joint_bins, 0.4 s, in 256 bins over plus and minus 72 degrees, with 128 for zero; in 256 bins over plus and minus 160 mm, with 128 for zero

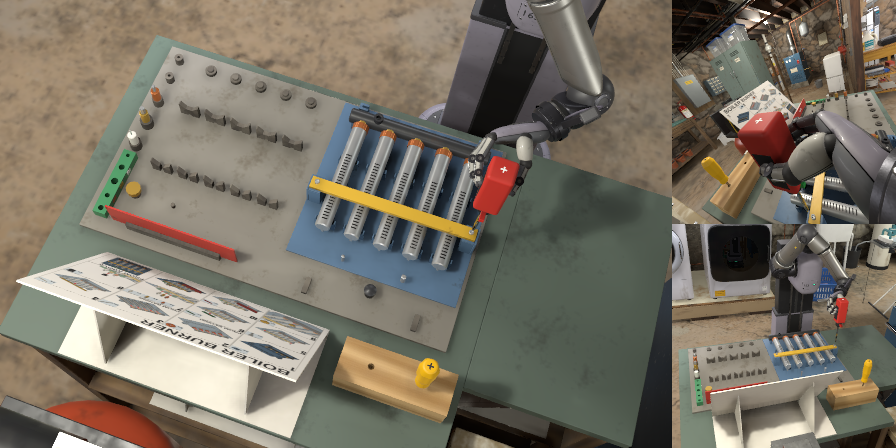R joints 146 -10 48 116 84 90 43, 484 -2 263, 94 0 -33, 0 -100 0, 36, tips 13 11 104, 17 60 105, 3 61 105, -10 62 102. Torso joints 819. Base. Camera 1069 -79 1344, -37 -11 -92, -33 94 3

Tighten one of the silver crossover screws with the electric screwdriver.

128 128 128 128 128 128 128 68 128 128 128 128 128 128 128 128 128 128 127 128 128 128 128 128
